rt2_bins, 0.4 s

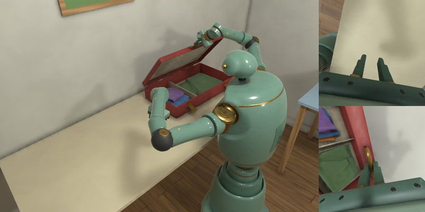R 551 -332 419, 76 -18 -63, 61 -13 78, 10. L 414 306 190, 10 1 -99, 99 -2 10, 30. Base. Camera -231 1092 1037, 51 -64 -57, -80 -60 -4

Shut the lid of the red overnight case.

0 155 160 128 127 127 135 238 128 128 128 128 128 128 185 109 112 121
